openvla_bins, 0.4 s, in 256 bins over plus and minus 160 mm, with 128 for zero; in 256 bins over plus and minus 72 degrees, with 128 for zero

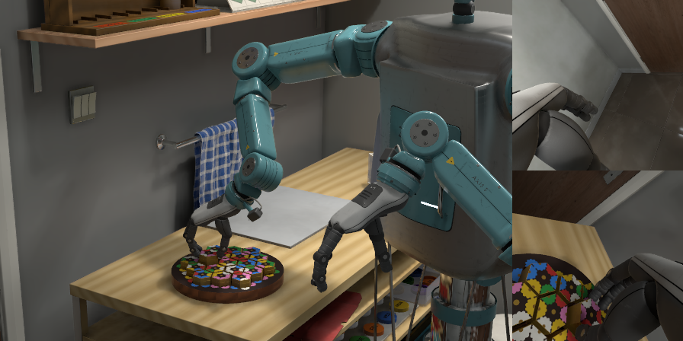R -101 173 1830, -3 88 47, -99 -9 11, 32, tips 15 24 124, 21 71 125, 4 71 125. L 142 149 1249, 0 96 29, 89 -13 44, 96, tips 15 12 123, 21 -106 124, 4 -106 125. Base. Camera 767, 0 -96 -29

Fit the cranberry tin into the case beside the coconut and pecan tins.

128 135 131 128 128 128 91 127 117 130 128 135 129 128 133 129 128 128 128 128 128 128 255 128 128 128 128 128 128 128 128 128 128 128 128
